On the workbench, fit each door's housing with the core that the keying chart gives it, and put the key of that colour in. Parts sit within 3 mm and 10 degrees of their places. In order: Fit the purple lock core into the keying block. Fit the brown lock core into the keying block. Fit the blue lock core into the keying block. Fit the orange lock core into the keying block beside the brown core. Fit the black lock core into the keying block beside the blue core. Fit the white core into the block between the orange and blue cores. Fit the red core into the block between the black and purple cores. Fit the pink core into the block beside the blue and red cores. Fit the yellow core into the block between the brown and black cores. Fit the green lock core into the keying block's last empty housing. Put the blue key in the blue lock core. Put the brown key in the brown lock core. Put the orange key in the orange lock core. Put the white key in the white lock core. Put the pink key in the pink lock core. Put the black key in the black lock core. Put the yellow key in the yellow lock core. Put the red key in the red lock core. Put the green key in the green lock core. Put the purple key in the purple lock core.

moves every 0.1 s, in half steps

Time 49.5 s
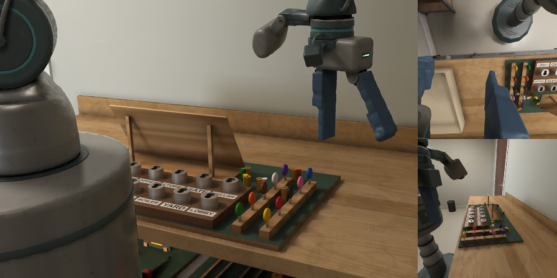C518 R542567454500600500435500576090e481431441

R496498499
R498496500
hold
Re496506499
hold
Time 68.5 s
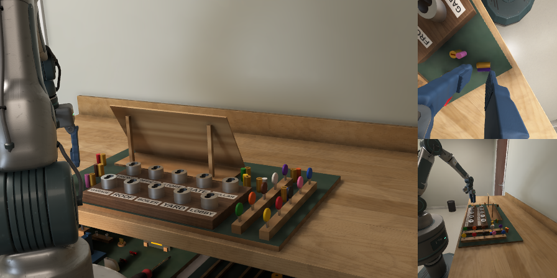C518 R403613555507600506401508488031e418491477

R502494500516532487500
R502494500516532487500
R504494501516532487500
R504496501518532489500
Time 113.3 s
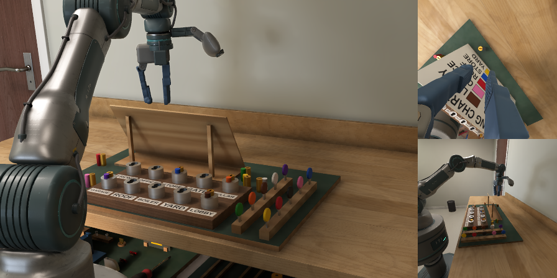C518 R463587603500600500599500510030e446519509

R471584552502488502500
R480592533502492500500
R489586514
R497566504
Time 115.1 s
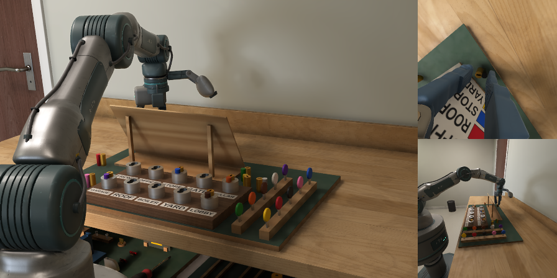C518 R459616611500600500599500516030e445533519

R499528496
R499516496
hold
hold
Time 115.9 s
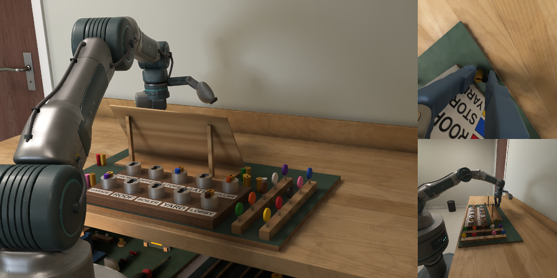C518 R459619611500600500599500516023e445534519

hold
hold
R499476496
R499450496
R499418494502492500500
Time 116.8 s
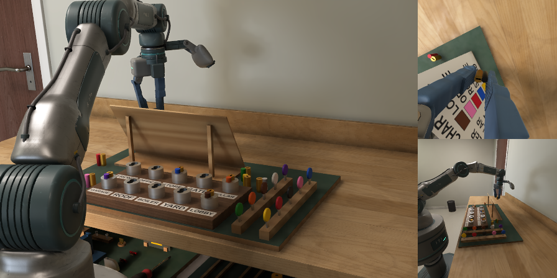C518 R459593608500600500593500537023e444526514

R502438478500462500500
R500452478500462500500
R500460478500462500500
R500466478500462500500
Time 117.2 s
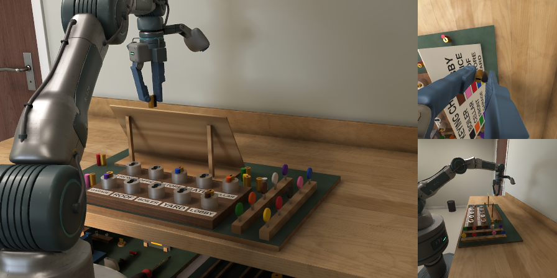C518 R459583604500600500579500562023e444520510

R502470478500462500500
R502474478500462500500
R500478476500462500500
R500480478500462500500
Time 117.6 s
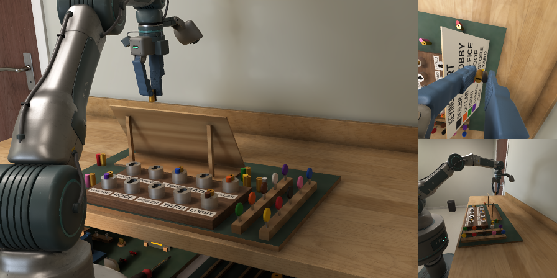C518 R459579600500600500558500582023e444515506

R500482478500462500500
R500484478500462500500
R500486478500462500500
R500488478500462500500
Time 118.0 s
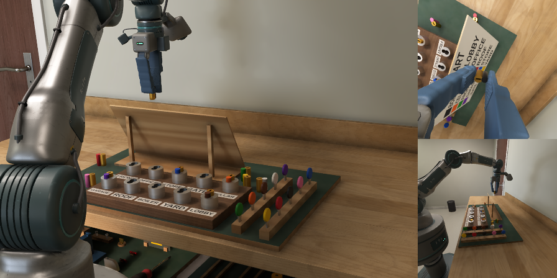C518 R459576596500600500532500595023e443511503

R502488478500460500500
R502490478500460500500
R500490478500462500500
R500494478500462500500
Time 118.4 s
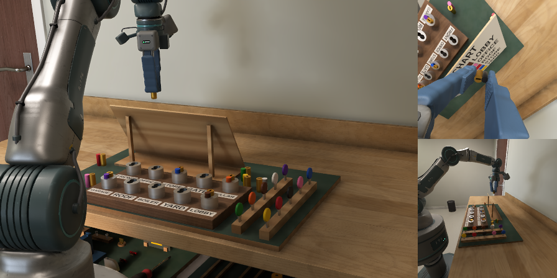C518 R460575592500600500504500600023e443507499

R500494478500462500500
R500494478500462500500
R500494478500462500500
R502496478500462500500
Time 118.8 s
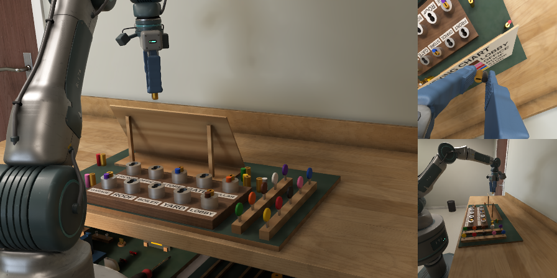C518 R460574588500600500475500597023e443503495

R502496478500462500500
R500496478500462500500
R500496478500462500500
R500498478500462500500
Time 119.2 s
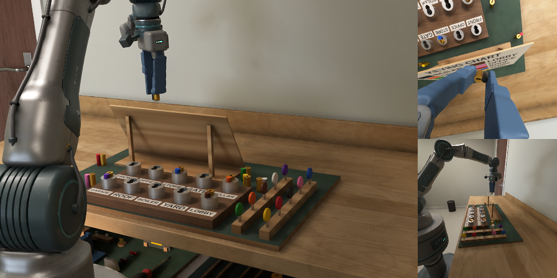C518 R460575584500600500449500586023e442500491

R502496478500462502500
R502494478500460500500
R502496478500460500500
R500496478500462500500
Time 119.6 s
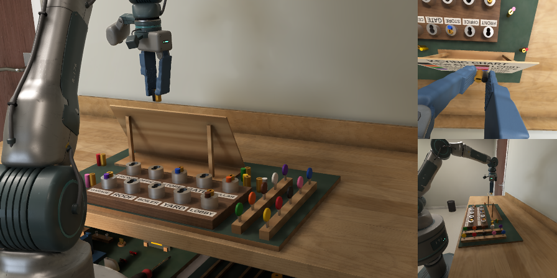C518 R460574580500600500426500567023e442498488

R500498478500462500500
R500498476500462500500
R502496476500462500500
R500496474500462500500
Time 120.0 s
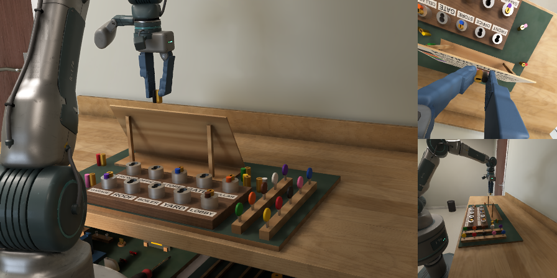C518 R461575575500600500410500543023e442495484

R500496474500462500500
R500496474500462500500
R501496472500462500500
R501496470500462500500
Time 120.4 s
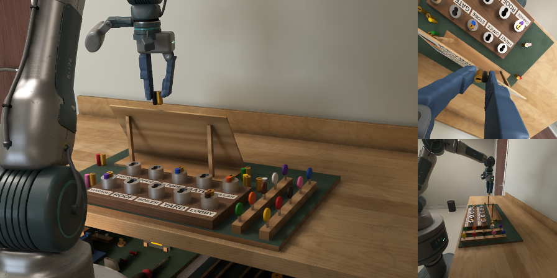C518 R461575570499600500401499516023e441492479

R501496468500462500500
R502496466498462500500
R500496462498462500500
R501498458500460500500
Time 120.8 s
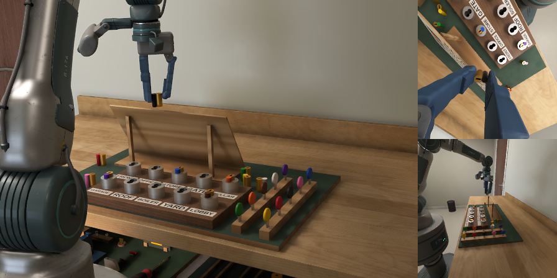C518 R461575563499600500401499487023e440489474

R501496456500460500500
R502496452500462500500
R501496445500462500500
R502496438500462500500
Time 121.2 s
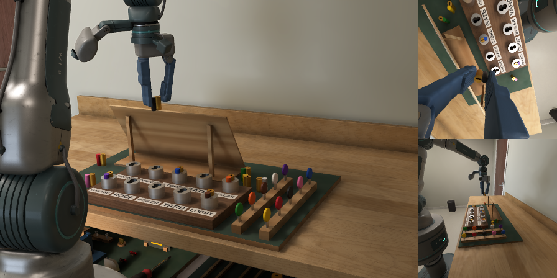C518 R461575553499600501409499459023e439486465

R502496429500462498500
R505500414498462500500
R505506401498462500500
R505524399500464500500
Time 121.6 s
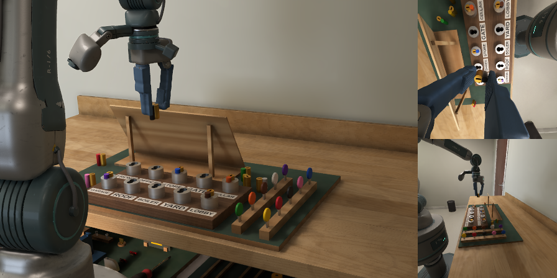C518 R462576535499600501424500435023e437481451

R504544403500466500500
R503570421498472500500
R501588443498480500500
R500596465498488500500
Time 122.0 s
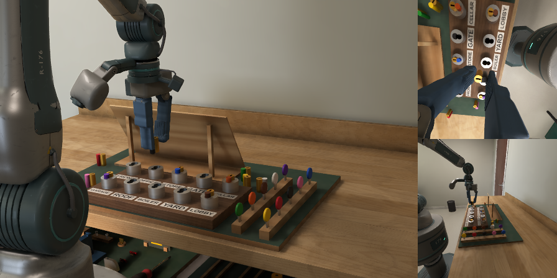C518 R463592520499600500438499422023e435480443

R499590480
R500570490
R499544496500500498500
R498518498
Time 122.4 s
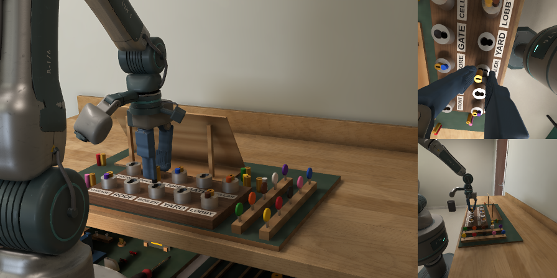C518 R463606519500600500439500421023e438481450

hold
hold
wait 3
R500498498
R500498500
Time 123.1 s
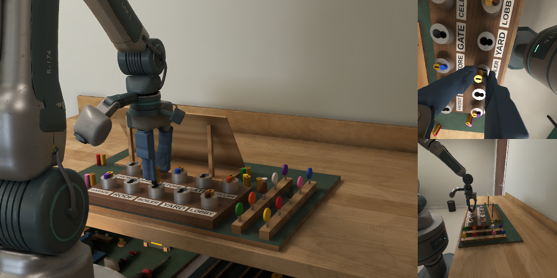C518 R463606519500600500438500421023e438481450

hold
hold
hold
R499502496
R499508496498498500500
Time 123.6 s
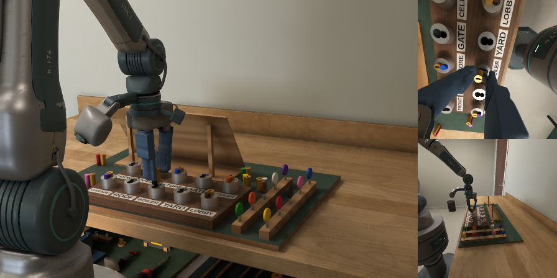C518 R463607519500600500438500421023e438481451

R498512498
R498514498498500500500
R498514498
R500514498
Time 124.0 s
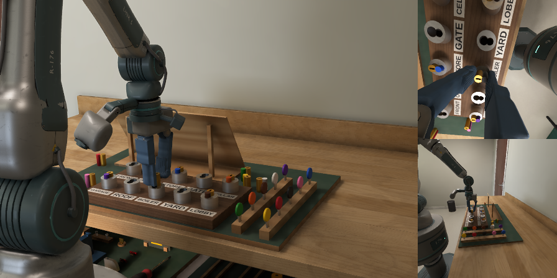C518 R463610519500600498439499421023e439482453

hold
hold
hold
R498500498500500500510
R498500498500500500506
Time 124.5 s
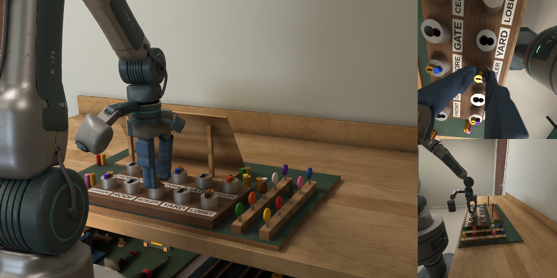C518 R463611519500600498439498421023e439482455

hold
hold
R501496496
R499488496
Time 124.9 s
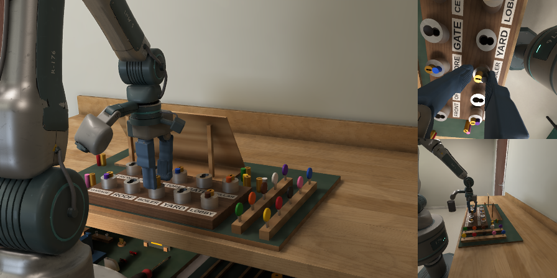C518 R463611519500600498439498421030e439482455

R499478496
R499468496
R500466500
R510476512502500500500
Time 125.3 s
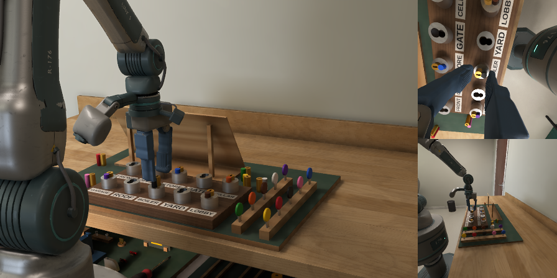C518 R462606519500600498439499421030e438481451

R520490524
R517504519502500500500
R505512505
R499516496
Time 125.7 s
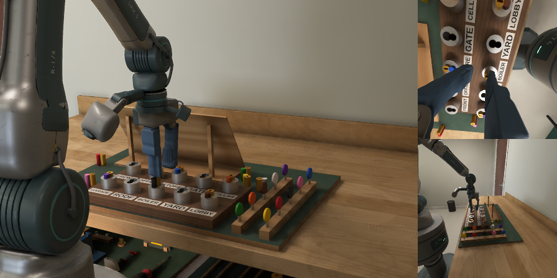C518 R465606522499600499439499421030e439482454

R499518496
R498518498
R498514498
hold
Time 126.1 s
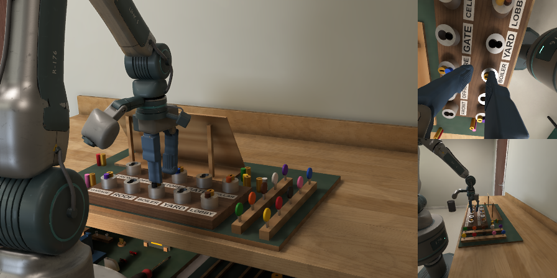C518 R465609522500600499439499421030e440483456

hold
R504490499500500500495
R514474500500496500500
R546466504500488500500
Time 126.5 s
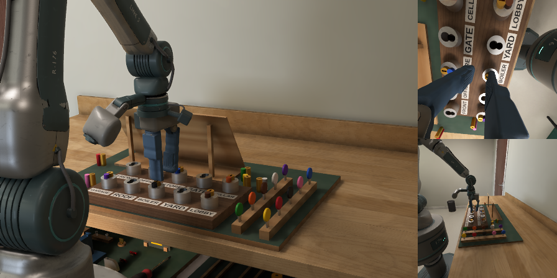C518 R467607523500600499440499420025e440482455

R578470509500478500500
R599480513500474500500
R607488514500472498500
R609492512500470498500
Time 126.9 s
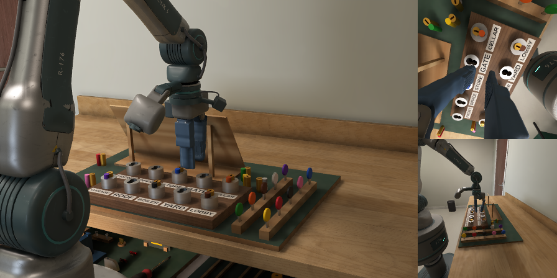C518 R486603525499600499455499411025e447484458

R609496512500470498500
R611504515500470498500
R609510514500470498500
R599522513500472498500
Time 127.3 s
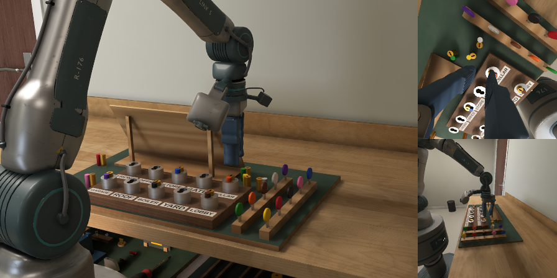C518 R509604529499600499476499403025e459490466

R585530510500476498500
R554534507501486496500
R524532502503494496500
R504518499
